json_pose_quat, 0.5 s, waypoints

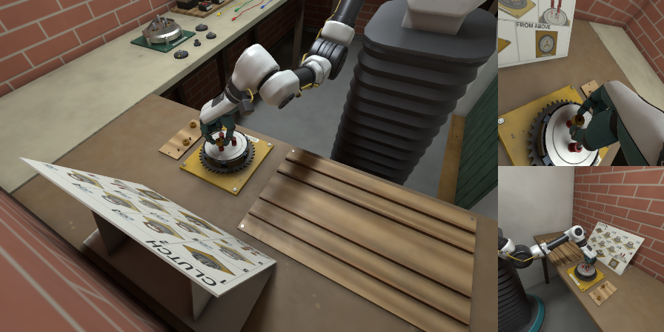R 552 -365 86, 0 0 -100, 49 -87 0, 10, tips 16 31 124, 15 66 125, 7 45 63, -10 43 56, -22 42 51. Base. Camera 917 -18 558, -53 -38 -76, -52 85 -6
{"arm": {"position": [0.552, -0.365, 0.086], "rotation": [0.001, -0.967, -0.254, 0.002], "gripper": 0.010, "thumb": [0.016, 0.031, 0.124], "index": [0.015, 0.066, 0.125], "middle": [0.007, 0.045, 0.063], "ring": [-0.010, 0.043, 0.056], "little": [-0.022, 0.042, 0.051]}, "base": [0.000, 0.000, 0.000]}

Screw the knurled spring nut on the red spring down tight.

{"arm": {"position": [0.551, -0.365, 0.086], "rotation": [0.000, -0.711, -0.703, 0.000], "index": [0.015, 0.065, 0.125], "ring": [-0.011, 0.043, 0.055]}}
